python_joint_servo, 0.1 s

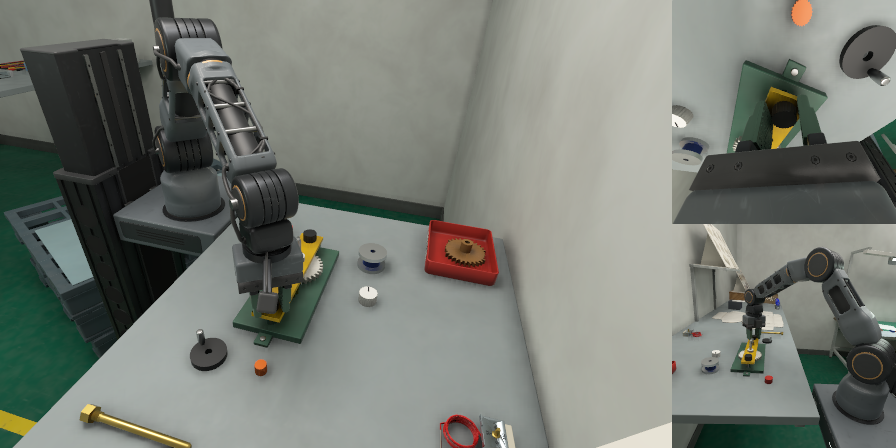R joints 43 33 88 0 60 -167, 430 -348 58, -1 0 -100, -83 -56 1, 33. Torso joints 479. Base. Camera 621 -750 482, -19 83 -53, 97 25 5
arm.servo_j([0.754, 0.575, 1.529, -0.006, 1.041, -2.915])
arm.gripper.move(0.033)
torso.move(0.479)
base.move(0.000, 0.000, 0.000)

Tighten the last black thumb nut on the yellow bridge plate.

arm.servo_j([0.753, 0.575, 1.529, -0.006, 1.041, -2.913])
arm.gripper.move(0.002)
